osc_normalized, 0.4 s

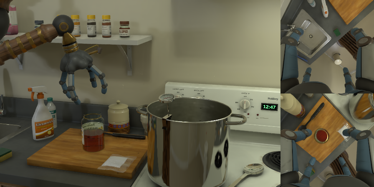R 596 -269 297, 19 -20 -96, -98 0 -20, 140, tips 0 -80 179, 79 0 179, 0 80 179, -80 0 179. L 588 202 545, 0 0 -100, 0 -100 0, 195, tips 0 110 179, 110 0 179, 0 -110 179, -110 0 179. Camera -671 -892 651, 92 29 -25, 29 -96 -1

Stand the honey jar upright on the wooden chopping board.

[-0.024, 0.005, 0.037, 0.000, 0.000, 0.000, -0.43, 0.000, 0.000, 0.000, 0.000, 0.000, 0.000, 0.000, 0.000, 0.000, 0.000, 0.000, 0.000, 0.002, 0.000, -0.001, 0.000, 0.000, 0.000, -1.00, 0.000, 0.000, 0.000, 0.000, 0.000, 0.000, 0.000, 0.000, 0.000, 0.000, 0.000, 0.000]
